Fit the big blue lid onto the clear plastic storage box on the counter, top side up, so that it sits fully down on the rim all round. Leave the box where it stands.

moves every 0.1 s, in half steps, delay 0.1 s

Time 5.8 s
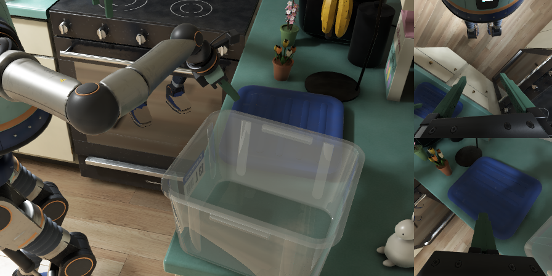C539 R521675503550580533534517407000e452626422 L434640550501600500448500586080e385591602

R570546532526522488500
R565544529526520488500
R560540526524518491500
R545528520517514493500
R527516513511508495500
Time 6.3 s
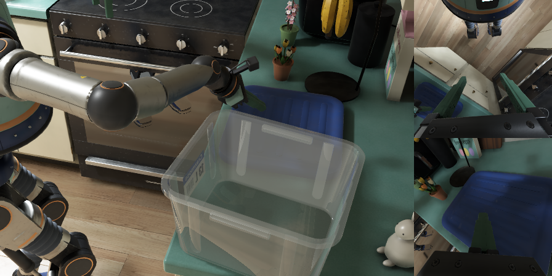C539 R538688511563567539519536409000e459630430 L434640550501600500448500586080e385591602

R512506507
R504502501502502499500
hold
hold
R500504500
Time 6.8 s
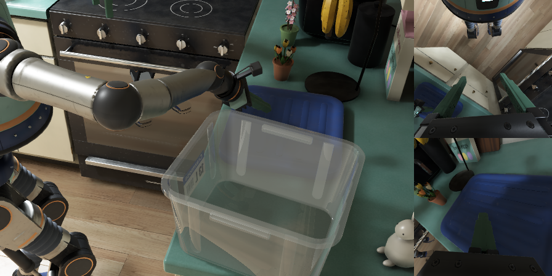C539 R541689512565565540517539409000e460632432 L434640550500600500448500586080e385591602

R500512500
R500520500
R500526500e504502507
R500528500
R501526502
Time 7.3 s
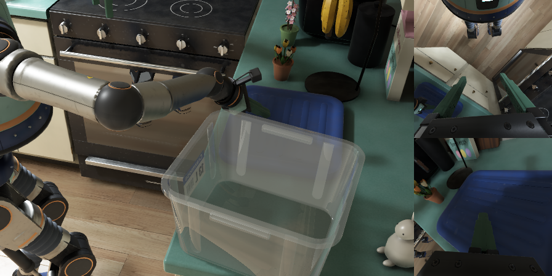C539 R540694512565565540517539409000e461632433 L434640550500600500448500586080e385591602

R500524500
R500514500
R500506500
R500502500
hold
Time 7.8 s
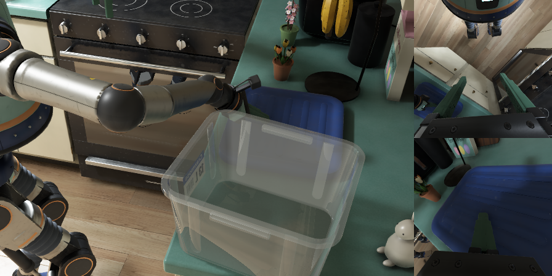C539 R540698512565565540517539409000e461634434 L434640550500600500448500586080e385591602

hold
R500504500
R500506500
R500508500
R500508500
hold
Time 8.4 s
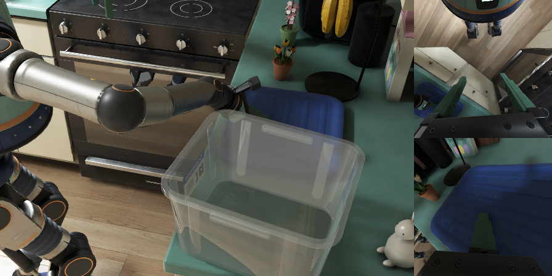C539 R540699512565564540518539409000e462635434 L434640550501600500448500586080e385591602

R500506500500500500500
hold
hold
R490508501
R478508504
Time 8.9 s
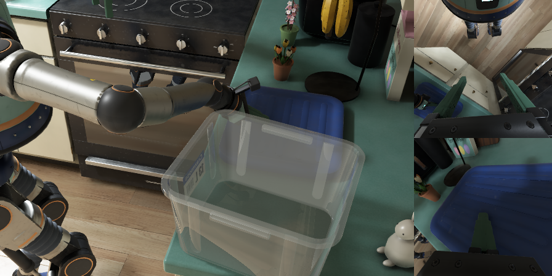C539 R540699512566564540518539410000e461635434 L434640550500600500448500586080e385591602

R460508507
R448508509
R443510510
R443508510
R441508511
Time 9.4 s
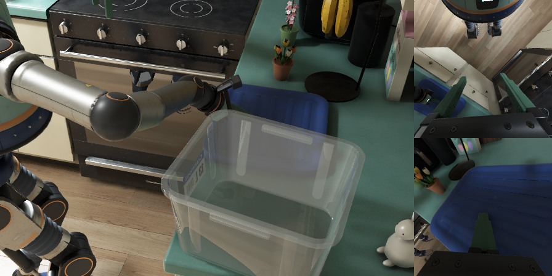C539 R527699515566563540518539410000e459637430 L434640550500600500448500586080e385591602

R443508512
R455508509e500496500
R470510505499500502500e500496500
R484508503
hold
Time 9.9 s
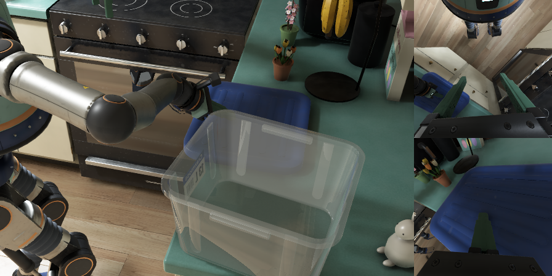C539 R518699517566563540518539410000e458636429 L434640550500600500448500586080e385591602

hold
R486508502
R476508505
R480500504
R488488501501500502540
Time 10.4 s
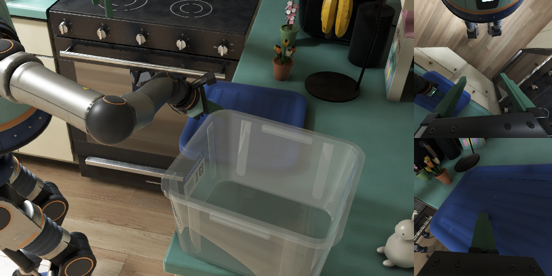C539 R515699518566564540518539410000e458637428 L434640550501600500448500586080e385591602

R488472503505496503540
R485462506509494504540
R479466512518490505540
R473474516524484505535
R470480517529480506500
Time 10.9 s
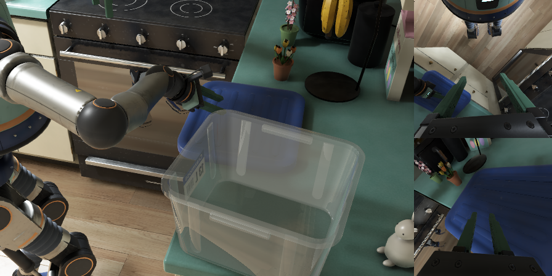C539 R510692520561561550521548415033e455636424 L434640550500600500448500586080e385591602

R468482518531480508500
R468482518531480508500
R468482518531480508500
R468482518531480508500
R467482516531482506500
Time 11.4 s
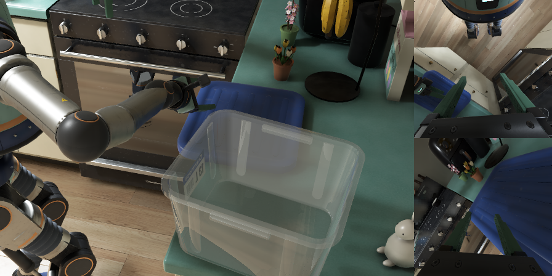C539 R501686524545547576531572438054e448637416 L434640550500600500448500586080e385591602

R472486512524486505500
R478492509518490505500
R481494506516492504500
R480494504515492502500
R480496504513494502500e490520493 Le501500502
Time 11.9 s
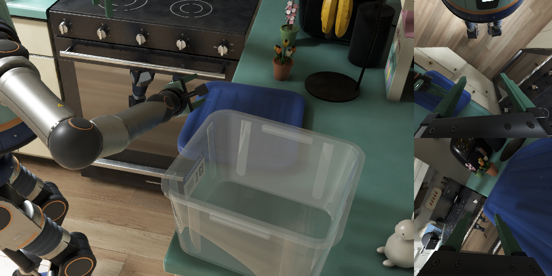C539 R494683527534532588533584457054e445638414 L434640550500600500448500586080e385591602

R482500501511498503500
R479504498511498503500
R480502497511500501500
R482500497508500500500
R483502499509500502500
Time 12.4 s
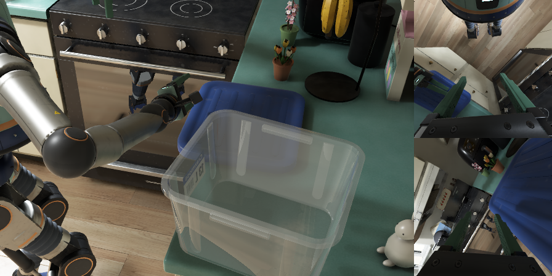C539 R490683527532524592532589466054e442642412 L434640550500600500448500586080e385591602

R485502498509500502500
R480504495511500501500
R463518488516506499500
R452536477523512500500
R450552464526518497500
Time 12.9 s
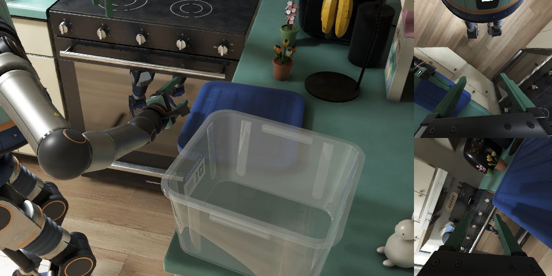C539 R482685524535512593530592476054e440642411 L434640550500600500448500586080e385591602

R452564458526524495500
R464566448523528493500e480566502
R478554444521530492500e475564501
R494542435518532491500
R511530430516532491500
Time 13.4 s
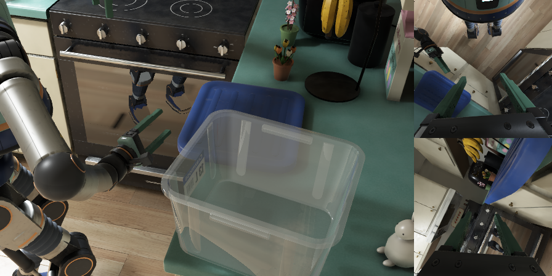C539 R473701511557491582531594489054e436655411 L434640550500600500448500586080e385591602

R517524430514532492500
R518522432514530492500
R514518448510524493500
R511510466507516494500
R507506481503510497500
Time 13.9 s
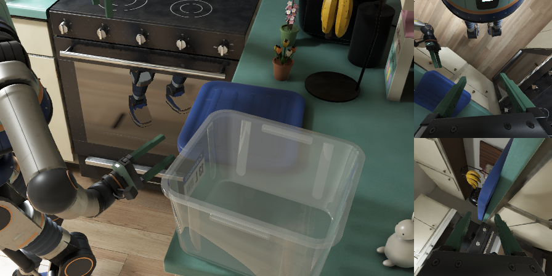C539 R476707494574477563536593491054e431664411 L434640550500600500448500586080e385591602

R502502493
hold
hold
R506498507
R514494513
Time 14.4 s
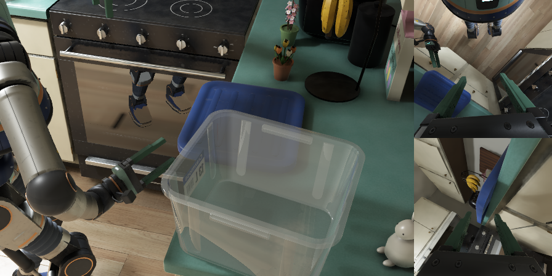C539 R477707492576476560536593491054e430665412 L434640550500600500448500586080e385591602

R523488521
R529486527
R534484532
R534484532
R534484532
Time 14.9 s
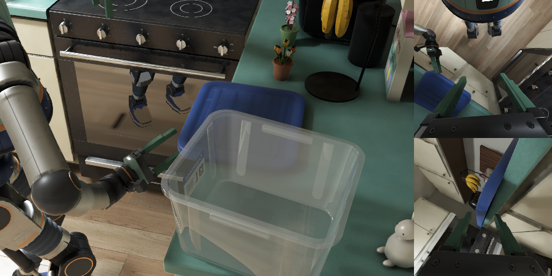C539 R485703500576476560537593491054e432667414 L434640550500600500448500586080e385591602

R534484530
R534486530
R531486528501500502500
R525488522
R517492514
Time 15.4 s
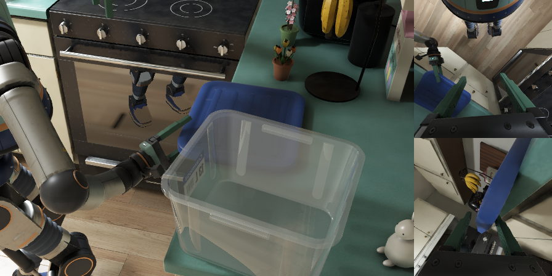C539 R494699508576476560536593491054e435670417 L434640550500600500448500586080e385591602

R509496508
hold
hold
R498500499500500500460
R499502498500500500460
R500502500500500500460
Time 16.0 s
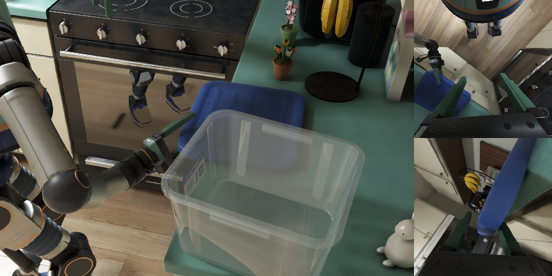C539 R495699509576476560536593491054e435670417 L434640550500600500448500586080e385591602

R500500500500500500460
R500498500500500500464
R500500500
hold
hold
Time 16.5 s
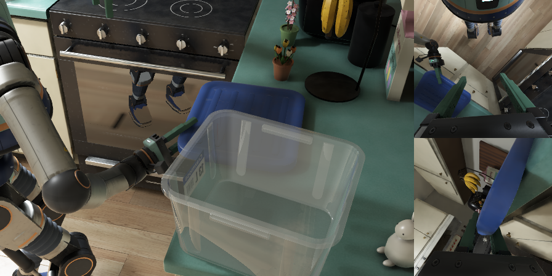C539 R495699509576477560535593491022e435670417 L434640550500600500448500586080e385591602

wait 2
R500498500
R500492500501500496500
R500484500
R500470500502500491500
R500464500503500489500
R500468500503500489500
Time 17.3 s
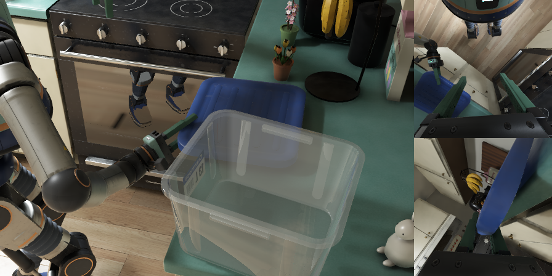C539 R495695509576474560538592492022e435669417 L434640550500600500448500586080e385591602

R500478500
R498488501501500496500
R498494501
hold
hold
R500490500
